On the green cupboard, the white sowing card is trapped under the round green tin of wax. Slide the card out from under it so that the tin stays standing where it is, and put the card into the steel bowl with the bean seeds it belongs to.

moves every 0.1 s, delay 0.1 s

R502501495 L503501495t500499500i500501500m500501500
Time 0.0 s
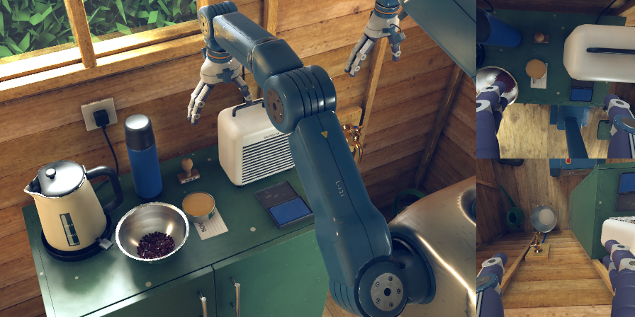C545 R586693535500600501411500455126t500425646i512574647m488574647e625628457 L486693485499600501589500545126t500575645i512426647m488426647e524628407

L501493492498500499500t500488500i500512500m500512500
L499484486496500499500
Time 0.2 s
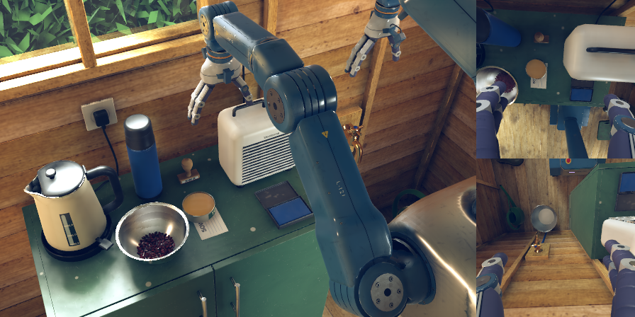C545 R586693535500600501411500455126t500425646i512574647m488574647e625628457 L486692484500600501589500545126t500574646i512427647m488427647e525628407

L495486476495500499500t500489500i500511500m500511500
L489496467494501498500t500492499i500511499m500510499
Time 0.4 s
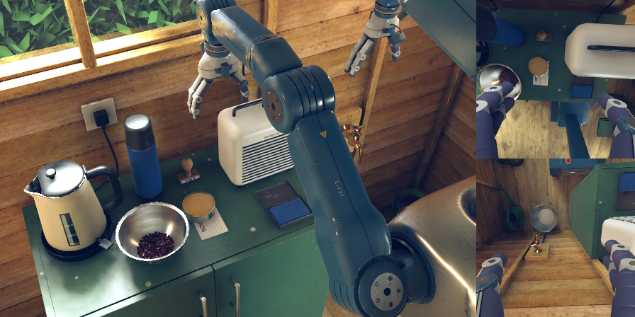C545 R586693535500600501411500455126t500425646i512574647m488574647e625628457 L485689483500600499589500545113t500566646i512435647m488435647e524628407

L488516467493501498500t500494500i500511500m500511500
L490536473493500498500t500494500i500511500m500511500
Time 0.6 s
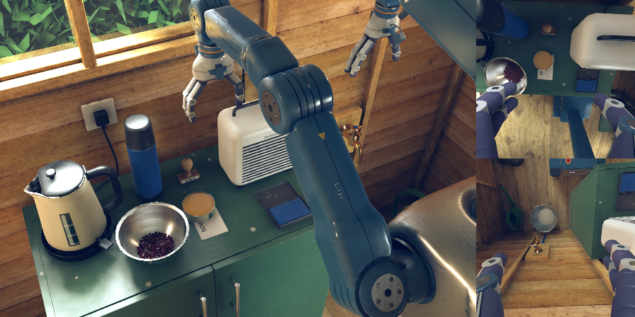C545 R586693535500600501411500455126t500425646i512574647m488574647e625628457 L481687476501600495590501544100t500560646i512443647m488442647e522626404

L493547481493500498500t500494500i500512500m500512500
L495550486493501499500t500493500i500505500m500505500
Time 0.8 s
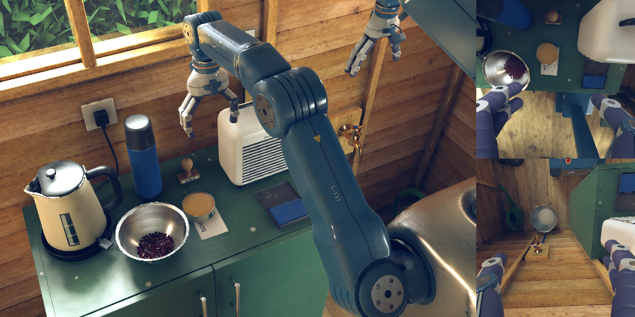C545 R586693535500600501411500455126t500425646i512574647m488574647e625628457 L479697471503599489590502544091t500557646i512449647m488449647e520626403

L497549488493501499500t500492500i500505500m500505500
L498547488494500499500t500492500i500504500m500504500
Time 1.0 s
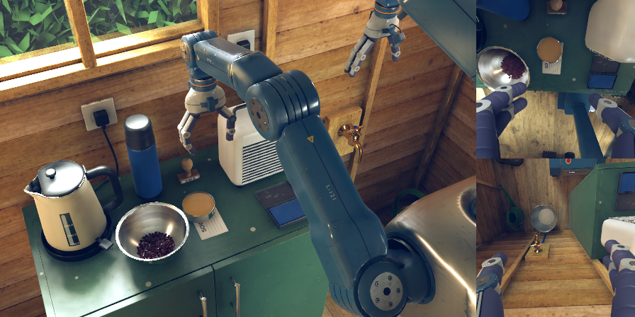C545 R586693535500600501411500455126t500425646i512574647m488574647e625628457 L478708469504599484590503543082t500553646i512453647m488453647e518629404

L499548488494500498500t500502500i500502500m500502500
L499548489494501498500t500493500i500510500m500510500
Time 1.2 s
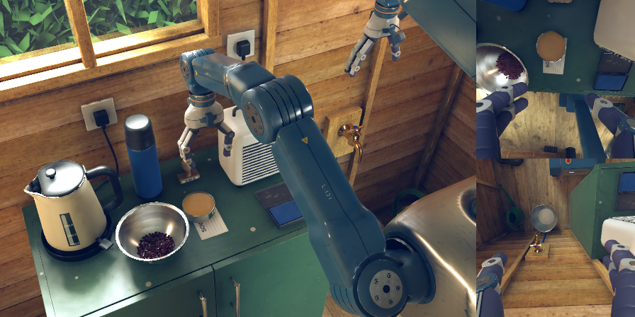C545 R586693535500600501411500455126t500425646i512574647m488574647e625628457 L477718466506598479590504543076t500548646i512456647m488455647e516634407

L499546490494501499500t500497500i500501500m500501500
L500541492495500499500t500495500
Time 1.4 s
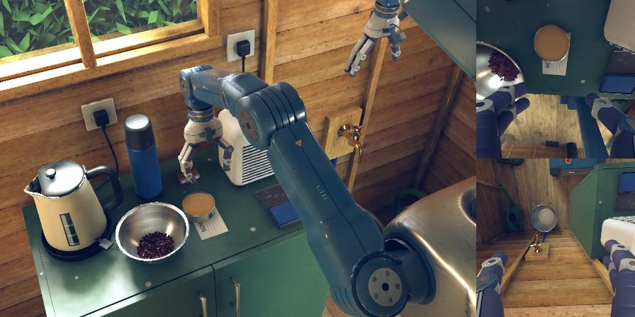C545 R586693535500600501411500455126t500425646i512574647m488574647e625628457 L477729465507596474591505542071t500548646i512459647m488459647e513639410

L501533493496500499500t500496500i500501500m500501500
L502524493497500500500t500499500i500498500m500499500
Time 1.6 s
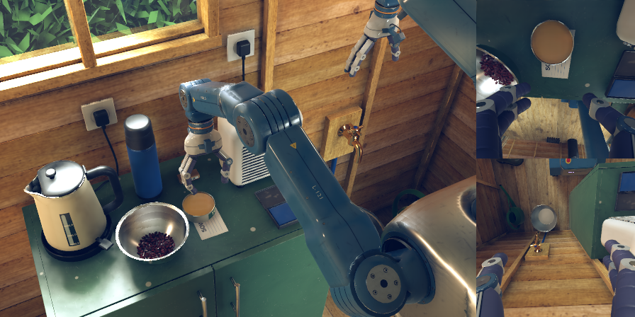C545 R586693535500600501411500455126t500425646i512574647m488574647e625628457 L477738464508595470591505542070t500545646i512458647m488458647e512645413

L502514493m500499500
L502504495500500500500
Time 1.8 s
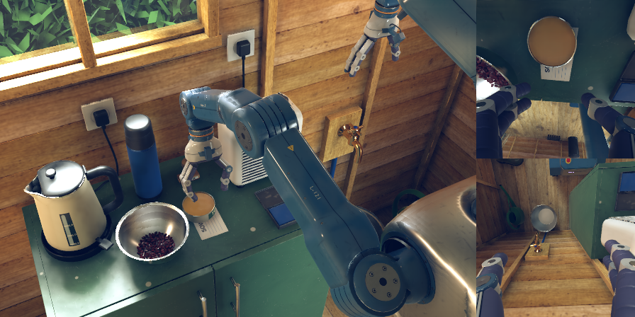C545 R586693535500600501411500455126t500425646i512574647m488574647e625628457 L477742463508595468591506541067t500544646i512459647m488459647e511649414

R503501495
hold
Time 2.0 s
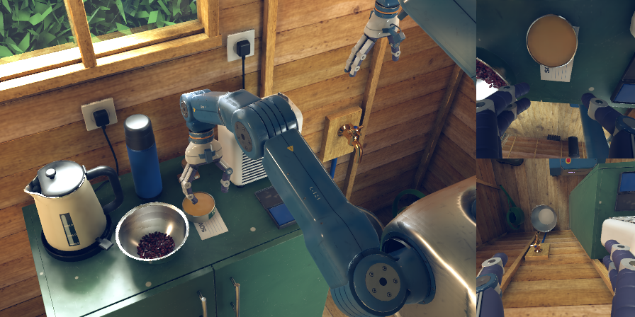C545 R586693535500600501411500455126t500425646i512574647m488574647e625628457 L477743463509594468591506541069t500544646i512457647m488458647e511650415

hold
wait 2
L502498496
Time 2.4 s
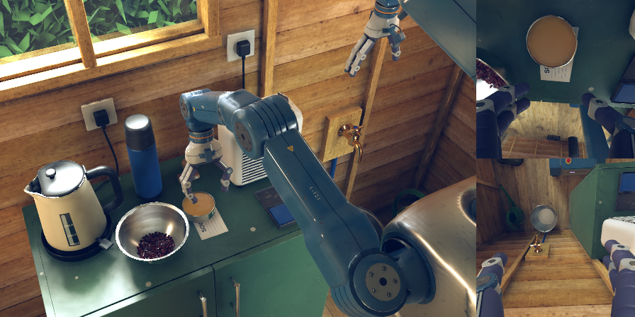C545 R586693535500600501411500455126t500425646i512574647m488574647e625628457 L477743463508595468591506541070t500544646i512457647m488457647e511650415

hold
hold
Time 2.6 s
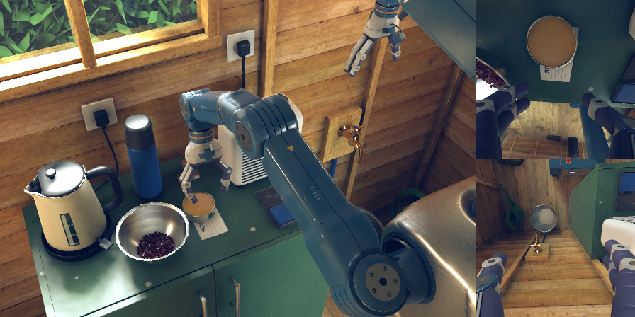C545 R586693535500600501411500455126t500425646i512574647m488574647e625628457 L477743463508595468591506541070t500544646i512457647m488457647e511650414

L501502495
L501515493
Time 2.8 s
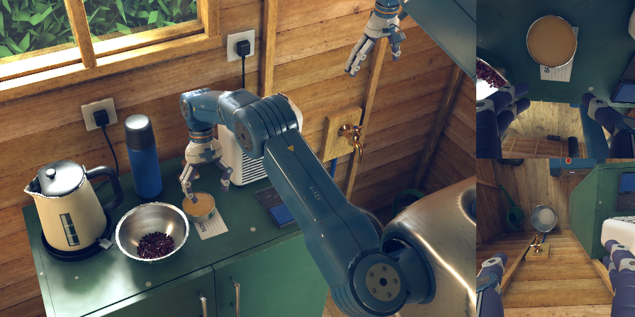C545 R586693535500600501411500455126t500425646i512574647m488574647e625628457 L477743463508595468591506541070t500544646i512457647m488457647e511650414

L501529490
L501540486
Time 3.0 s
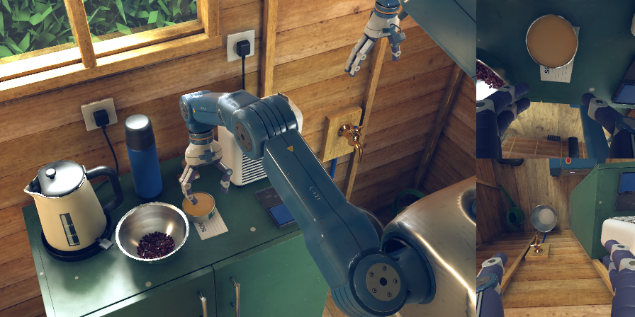C545 R586693535500600501411500455126t500425646i512574647m488574647e625628457 L477745462508594468591506541070t500544646i512457647m488457647e511651415

L501543484
L502534486500501501500
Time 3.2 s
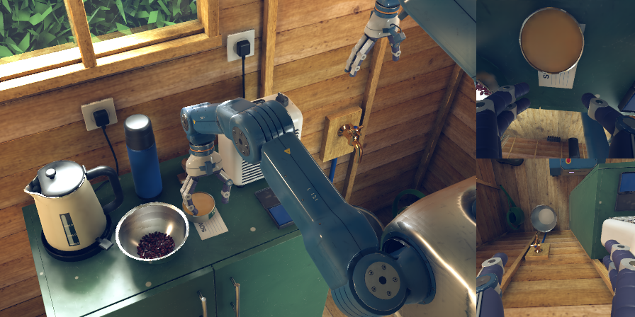C545 R586693535500600501411500455126t500425646i512574647m488574647e625628457 L477754460509594468591506541070t500544646i512457647m488457647e509654415

L503524489
L503515493
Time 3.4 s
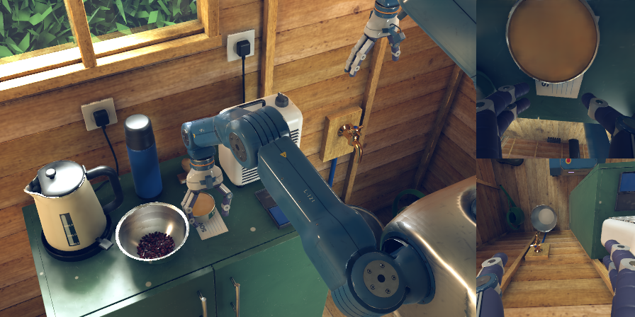C545 R586693535500600501411500455126t500425646i512574647m488574647e625628457 L477763457508594468591506541070t500544646i512457647m488457647e508658416

L502510495
hold
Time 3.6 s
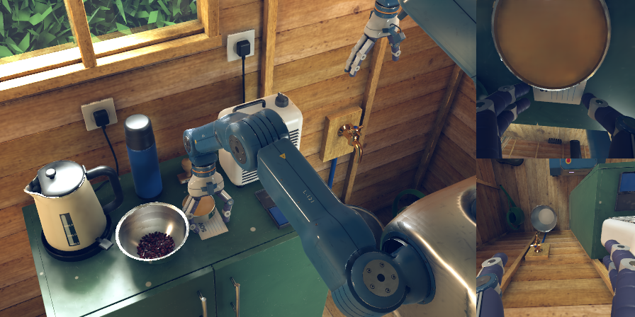C545 R586693535500600501411500455126t500425646i512574647m488574647e625628457 L478767456508594468591506541070t500544646i512457647m488457647e508660417

hold
hold
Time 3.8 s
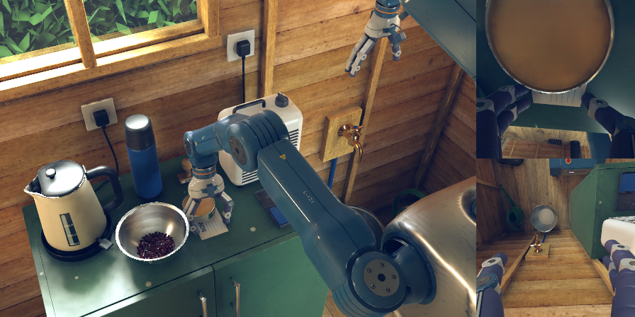C545 R586693535499600501411500455126t500425646i512574647m488574647e625628457 L478767456508594468591506540069t500544646i512457647m488457647e508660417

L501501497t500494500i500506500m500506500
Lt500488500i500512500m500512500
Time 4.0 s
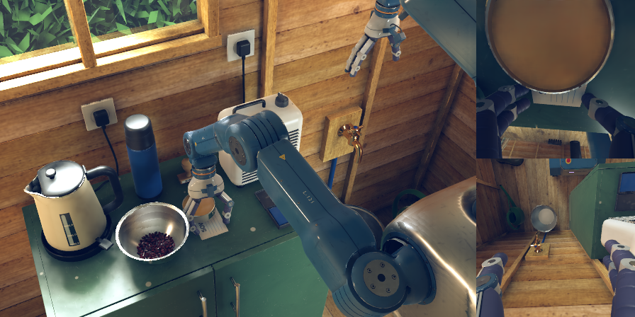C545 R586693535499600501411500455126t500425646i512574647m488574647e625628457 L478767456508594468591506540070t500544646i512457647m488457647e508660417

L500500497i500512500m500512500
L500499497t500488500i500512500m500512500
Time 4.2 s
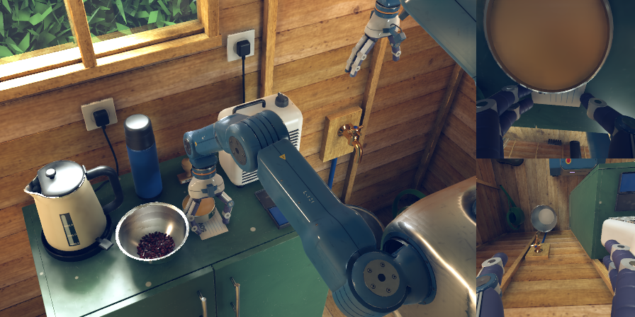C545 R587693535499600501411500455126t500425646i512574647m488574647e625628457 L478767456508595468591505540059t500540646i512464647m488464647e508660417

Lt500488500i500499500m500512500
Lt500495499i500504499m500501499
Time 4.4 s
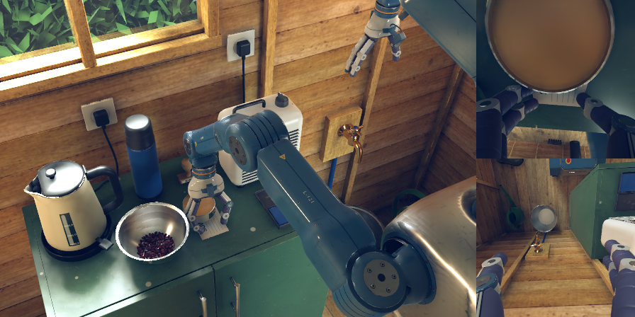C545 R586693535500600501411500455126t500425646i512574647m488574647e625628457 L478767456508594468591506541052t500537646i512465647m488470647e508660417

Lt500490498i500508498m500502499
Lt500488496i500514497m500503498
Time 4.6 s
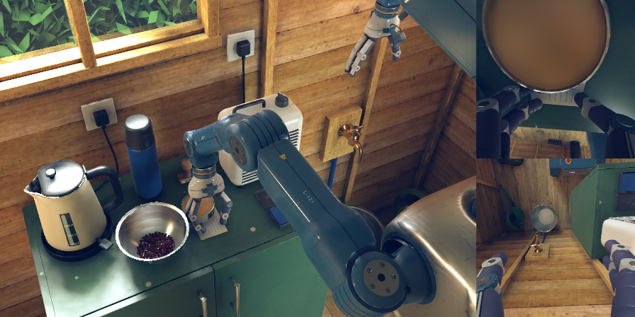C545 R586693535500600501411500455126t500425646i512574647m488574647e625628457 L478767456508594468591506540049t500534646i512463647m488474646e508660417

L500499497
hold
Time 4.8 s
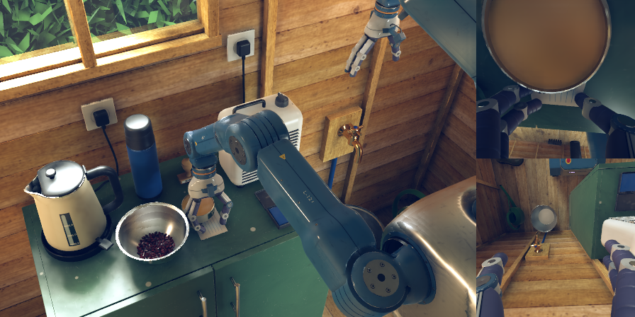C545 R586693535500600501411500455126t500425646i512574647m488574647e625628457 L478767456508594468591506540049t500535646i512463647m488474646e508660417

hold
hold
L502496499496496498500
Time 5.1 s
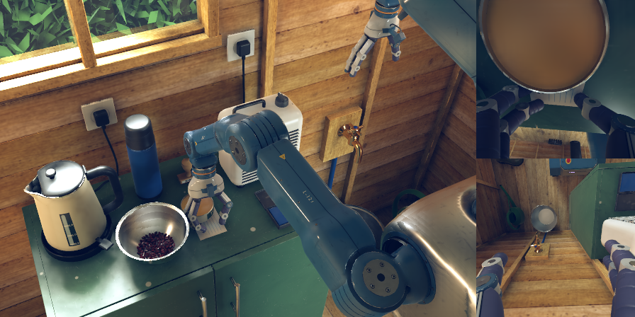C545 R586693535500600501411500455126t500425646i512574647m488574647e625628457 L478767456508594468591506540047t500533645i512462647m488477645e508660417

L504494498492493496500
L507494495490493494500
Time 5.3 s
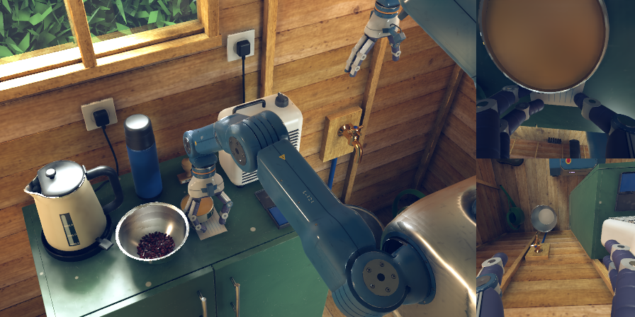C545 R586693535500600501411500455126t500425646i512574647m488574647e625628457 L478767456509594466590506542047t500533645i512462647m488477645e508662417

L509495492489493494500
L510498489491495495500
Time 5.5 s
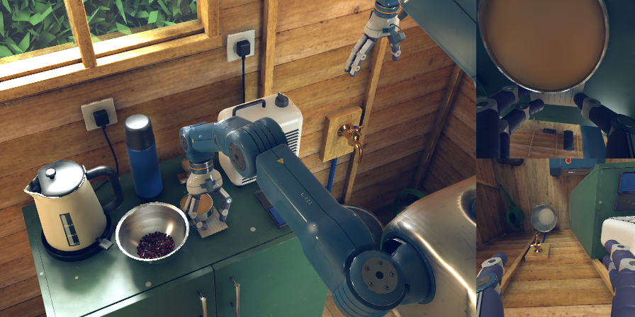C545 R586693535500600501411500455126t500425646i512574647m488574647e625628457 L478765457515591461588506547047t500533645i512462647m488477645e508667418

L511500485493497496500
L513501479496499498500
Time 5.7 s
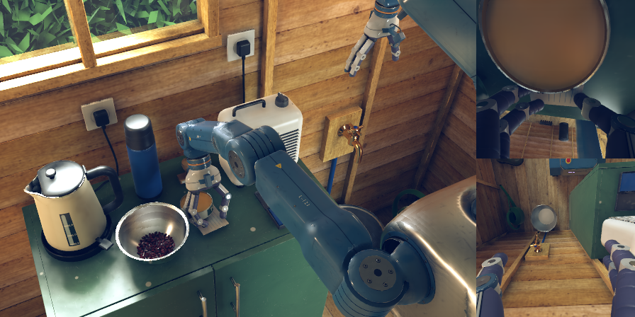C545 R586693535500600501411500455126t500425646i512574647m488574647e625628457 L478764458518589457587506549047t500533645i512462647m488477645e508673419

L515500474499500499500
L515498473500500500500
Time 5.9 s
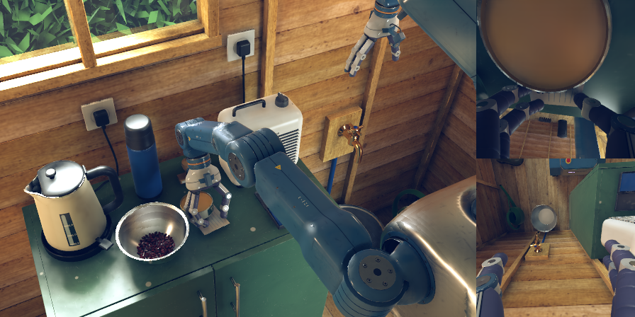C545 R586693535500600501411500455126t500425646i512574647m488574647e625628457 L479764457520587456586506551047t500533645i512461647m488477645e508671419

L515499473
L515500473
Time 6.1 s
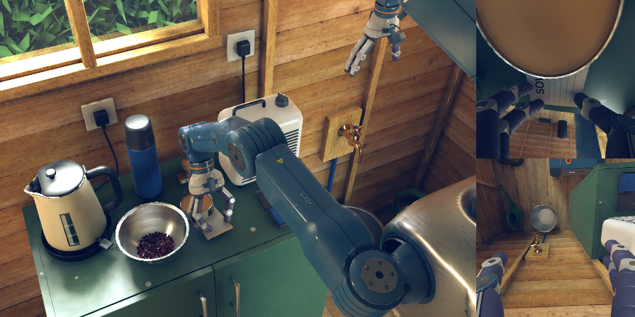C545 R586693535500600501411500455126t500425646i512574647m488574647e625628457 L482763453520588457586506551047t500533645i512461647m488477645e508664418

L519499468
L525499459
